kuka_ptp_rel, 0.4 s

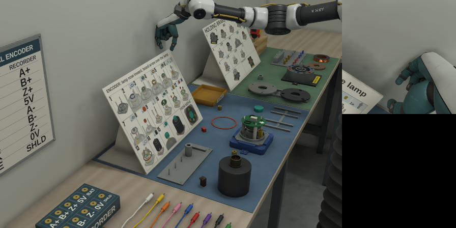R joints 21 66 72 37 -75 42, 413 -731 264, 1 0 -100, 54 -84 1, 16, tips 15 24 124, 16 68 125, 6 43 74, -10 40 66, -21 39 59. Torso joints 453. Base. Camera 1220 630 797, -46 -76 -46, -85 52 0

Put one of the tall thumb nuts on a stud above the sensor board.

PTP_REL {A1 -15.31, A2 -0.76, A3 -2.39, A4 -1.06, A5 12.28, A6 11.70}
GRIP(17.9)
